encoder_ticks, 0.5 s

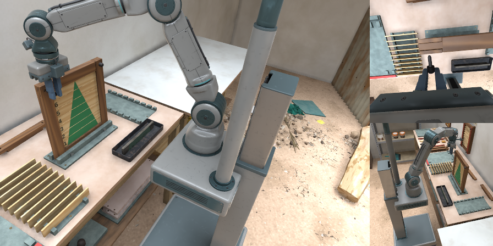R joints -10 25 29 86 -12 72 41, 508 271 342, 0 0 -100, -1 -100 0, 15. Torso joints 536. Base. Camera -167 770 827, 30 -74 -60, -89 -45 10
1932,2330,2379,3030,1907,2868,2520,15,536,0,0,2048

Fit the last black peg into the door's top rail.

1930,2349,2374,3003,1901,2878,2513,0,536,0,0,2048
